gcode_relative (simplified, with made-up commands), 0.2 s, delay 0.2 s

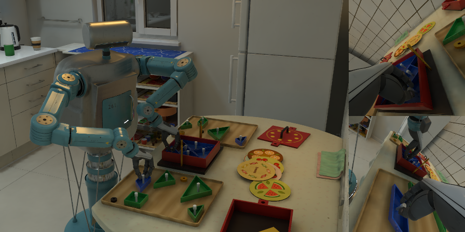R 448 -188 808, 0 -1 -100, 32 95 -1, 9, tips 15 34 125, 24 57 126, 7 57 125. L 414 61 827, 2 6 -100, -76 -65 -6, 4, tips 15 -36 124, 24 -55 125, 6 -56 126. Base. Camera 1395 -1309 1614, -54 77 -35, 82 57 -1

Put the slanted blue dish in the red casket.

T1 G91 G1 X0.0 Y0.0 Z0.0 A0.0 B0.0 C0.0 S0.0
T1 M100 (thumb) -0.1 1.6 -0.2
T1 M100 (index) -0.6 -1.7 -0.6
T1 M100 (middle) 0.0 1.8 0.3
T2 G91 G1 X0.3 Y-0.2 Z-1.7 A0.0 B0.0 C0.0 S0.0
